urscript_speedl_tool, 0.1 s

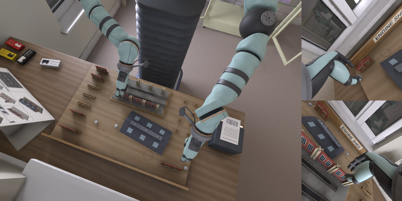R -94 661 324, -6 100 -7, -36 -8 -93, 16, tips 12 25 104, 17 53 105, 3 54 105. L 150 610 63, 0 100 0, 33 0 94, 20, tips 13 -17 104, 13 -62 106, 6 -36 62. Base. Camera 758, 4 92 40, 100 -4 0

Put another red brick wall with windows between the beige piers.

speedl(in_tool([-0.151, -0.040, -0.017, 0.03, 0.04, -0.04]), a=5) # right
rq_move(187) # right
set_thumb([0.000, 0.000, 0.000]) # right
set_index([0.000, 0.000, 0.000]) # right
set_middle([0.000, 0.000, 0.000]) # right
speedl(in_tool([0.000, 0.000, 0.000, 0.00, 0.00, 0.00]), a=5) # left
rq_move(189) # left
set_thumb([0.000, 0.000, 0.000]) # left
set_index([0.000, 0.000, 0.000]) # left
set_middle([0.000, 0.000, 0.000]) # left
set_base([0.000, 0.000, 0.00])
